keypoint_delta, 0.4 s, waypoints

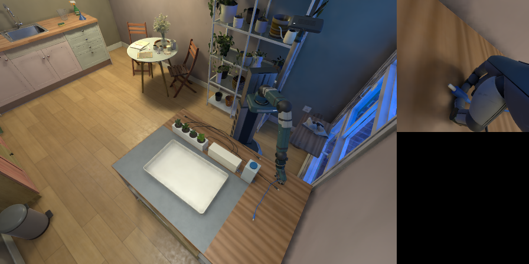R 656 1343 602, -13 99 -5, 26 -1 -97, 4, tips 17 31 107, 19 55 107, 6 44 67. Base. Camera 2159, 1 77 63, 100 -2 0

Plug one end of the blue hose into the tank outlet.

R490500496547503505536503512t500501499i501498499m500500500 B500500500
